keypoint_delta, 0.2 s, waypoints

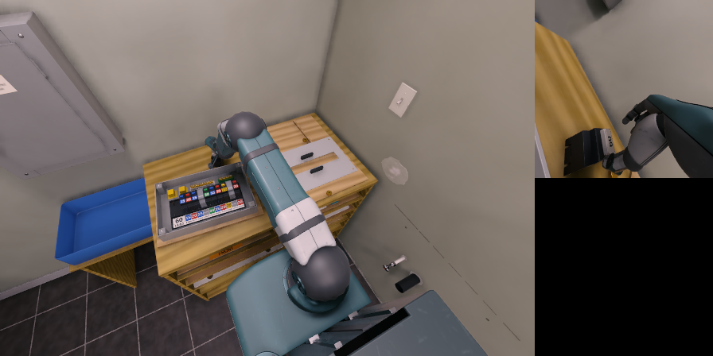R -257 779 739, -2 92 38, -65 -30 69, 41, tips 15 8 124, 16 85 125, 6 44 74. Base. Head -24 54. Camera 870, 0 81 59, 100 0 0

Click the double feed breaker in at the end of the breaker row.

R486507486533479540520491515t500500500i500500500m500500499 B500500500 E500500
